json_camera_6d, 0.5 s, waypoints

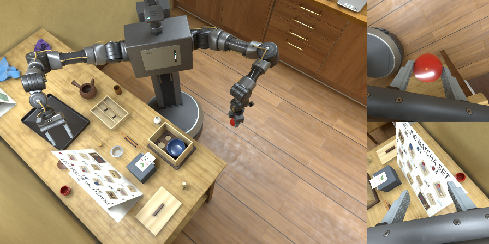R -572 81 1257, 34 87 37, -89 42 -17, 72. L 302 -4 1556, 5 47 88, 19 86 -47, 53. Base. Camera 1453, -5 -46 -88
{"right": {"position": [-0.572, 0.081, 1.257], "rotation": [0.305, 0.270, -0.913, -0.890, 0.422, -0.173], "gripper": 0.072}, "left": {"position": [0.302, -0.004, 1.556], "rotation": [0.981, -0.189, 0.047, 0.189, 0.863, -0.469], "gripper": 0.053}, "base": [0.000, 0.000, 0.000]}

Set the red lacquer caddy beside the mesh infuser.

{"right": {"position": [-0.701, 0.115, 1.257], "rotation": [0.306, 0.258, -0.916, -0.888, 0.423, -0.178], "gripper": 0.072}, "left": {"position": [0.303, -0.004, 1.557], "rotation": [0.980, -0.192, 0.042, 0.190, 0.865, -0.465], "gripper": 0.050}, "base": [0.001, 0.000, 0.000]}
